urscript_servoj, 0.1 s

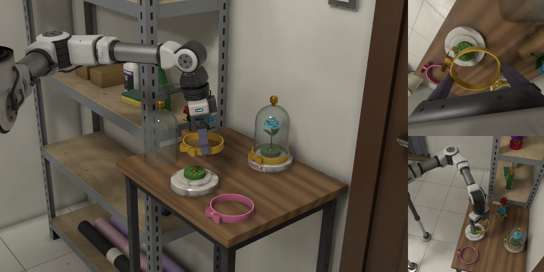R joints -53 93 87 108 91 85 154, 747 -28 918, 13 -7 -99, 50 87 0, 103. Torso joints 626. Base. Camera 11 -1079 1492, 53 75 -40, 82 -57 1
servoj([-0.9180, 1.6151, 1.5191, 1.8871, 1.5800, 1.4750, 2.6898])
rq_move(15)
set_torso([0.626])
set_base([0.000, 0.000, 0.0000])

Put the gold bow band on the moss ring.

servoj([-0.9578, 1.5812, 1.5554, 1.9846, 1.6159, 1.4392, 2.7192])
rq_move(23)
